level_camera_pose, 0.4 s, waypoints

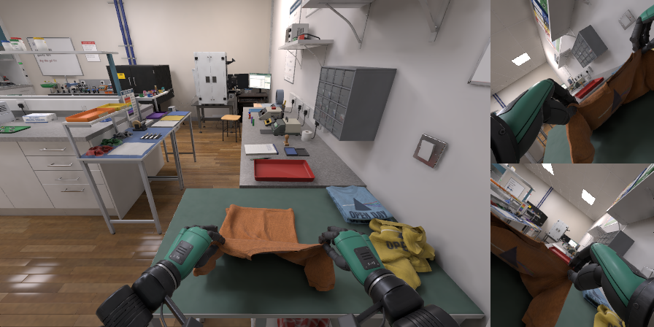R 201 411 340, -15 71 69, -16 -70 70, 0, tips 15 47 121, 21 58 126, 4 55 124, -12 51 122, -28 53 109. L -70 407 339, 33 71 62, -33 71 -63, 0, tips 15 -49 121, 21 -59 127, 4 -54 125, -13 -48 122, -27 -50 109. Base. Head 0 26. Camera 1450, 0 46 89, 100 0 0
R550603335485571569484430570000t500500500i500500500m500500500r500500500l500500500 L483602335533571562467571437000t500500500i500500500m500500500r500500500l500500500 B500500500 E500500

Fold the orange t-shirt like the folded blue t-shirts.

R550607330t504518491i499481492m501493497 L482606329531571564470571436000t504481489i498523490m501508496l500499500 E500501
